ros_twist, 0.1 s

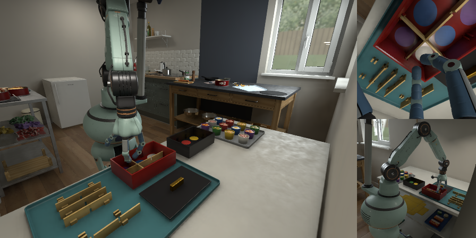R 398 -196 873, -2 -1 -100, 97 24 -2, 79, tips 0 -111 126, 13 8 146, -13 8 146. Base. Camera 882 -470 1194, -64 69 -33, 73 68 0

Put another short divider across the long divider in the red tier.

twist: {linear: {x: -0.016, y: -0.125, z: 0.009}, angular: {x: 0.01, y: -0.01, z: 1.04}}
gripper: {position: 0.079}
thumb: {thumb_x: 0.000, thumb_y: 0.000, thumb_z: 0.000}
index: {index_x: 0.000, index_y: 0.000, index_z: 0.000}
middle: {middle_x: 0.000, middle_y: 0.000, middle_z: 0.000}
cmd_vel: {linear: {x: 0.000, y: 0.000}, angular: {z: 0.00}}
